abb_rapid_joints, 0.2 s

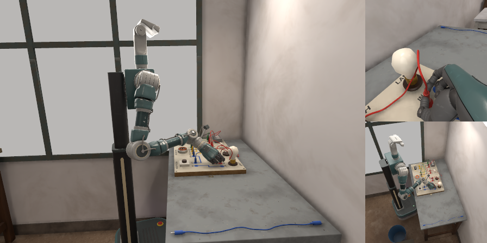R joints -17 16 -14 116 -38 -70 125, 441 -240 843, 68 8 -73, 11 -99 0, 2, tips 19 34 106, 20 57 108, 6 46 63, -10 44 56, -22 42 51. Torso joints 789. Base. Camera -75 -1246 1323, 27 94 -22, 96 -28 -2
MoveAbsJ [-16.9,16.3,-14.3,115.6,-38.1,-70.0,125.3], vmax, fine, tool0;
g_MoveTo 2.0;
Set_thumb [18.8,34.2,106.0];
Set_index [19.6,56.9,107.7];
Set_middle [6.2,45.6,62.7];
Set_ring [-10.3,43.7,55.6];
Set_little [-22.1,42.2,50.6];
Set_torso [788.7];
Set_base [0.0,0.0,0.0];

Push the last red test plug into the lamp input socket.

MoveAbsJ [-13.0,16.2,-14.9,115.9,-33.1,-79.1,117.1], vmax, fine, tool0;
g_MoveTo 0.5;
Set_thumb [18.7,46.2,100.1];
Set_index [20.6,47.0,102.3];
Set_middle [6.3,45.6,62.8];
Set_ring [-10.7,43.3,55.3];
Set_little [-21.6,42.1,50.6];
Set_base [0.1,0.0,0.0];
